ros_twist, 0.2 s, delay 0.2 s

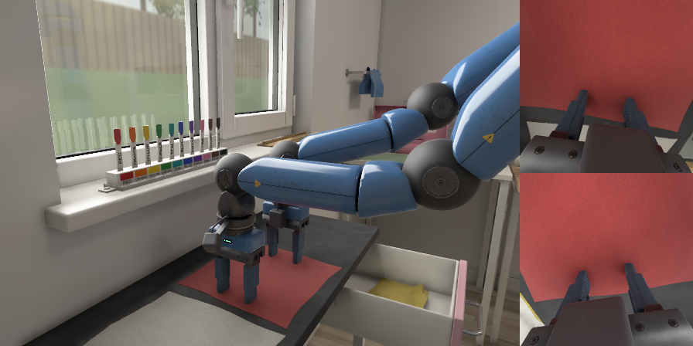R 592 75 795, 0 0 -100, 100 -5 0, 53. L 604 257 793, 0 0 -100, -100 5 0, 53. Base. Camera 260 771 1163, 48 -84 -23, -87 -50 0

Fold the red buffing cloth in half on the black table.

right_twist: {linear: {x: -0.001, y: 0.000, z: -0.006}, angular: {x: 0.00, y: 0.00, z: 0.00}}
right_gripper: {position: 0.048}
left_twist: {linear: {x: 0.001, y: 0.002, z: 0.000}, angular: {x: 0.00, y: 0.00, z: 0.00}}
left_gripper: {position: 0.047}
cmd_vel: {linear: {x: 0.000, y: 0.000}, angular: {z: 0.00}}
